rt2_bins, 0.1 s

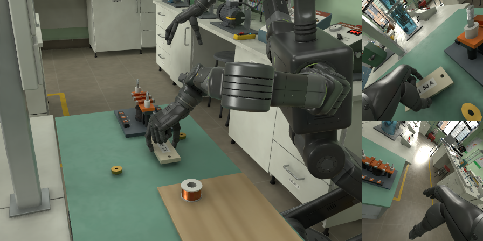R 415 -286 219, 0 0 -100, 100 0 0, 96, tips 15 -12 123, 21 106 124, 4 106 125, -13 107 122, -28 104 102. L 477 170 25, 0 0 -100, -95 -33 0, 33, tips 15 -14 124, 15 -80 125, 6 -45 63, -10 -42 56, -22 -41 51. Base. Camera 436 1139 556, -1 -91 -42, -100 0 2

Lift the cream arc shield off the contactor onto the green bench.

0 128 128 128 128 128 128 0 128 128 128 128 128 128 128 128 128 128 128 128 128 128 128 128 128 126 128 128 128 208 128 128 128 128 128 128 128 128 128 128 128 128 128 128 128 128 128 128
